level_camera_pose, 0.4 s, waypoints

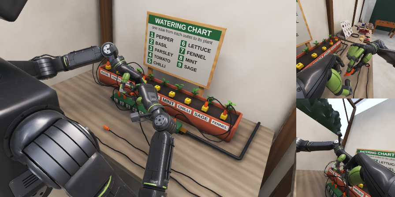R -25 445 692, -52 51 68, 0 -80 60, 1, tips 16 35 123, 16 58 125, 7 45 63, -10 43 56, -22 41 51. L -26 463 708, 5 75 -66, -100 -1 -9, 27, tips 16 -18 106, 16 -76 108, 6 -44 74, -10 -41 65, -21 -38 58. Base. Camera 664, 4 56 83, 100 -8 0
R494611423448551568500420560001t500500500i500500500m500500500r500500500l500500500 L493616427505575434400499491027t500500500i500500500m500500500r500500500l500500500 B500500500

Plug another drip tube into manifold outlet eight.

R499613423450557565503426568000t502518493i503482493l501499500 L493615435505575434400499491027r500500501l500500501
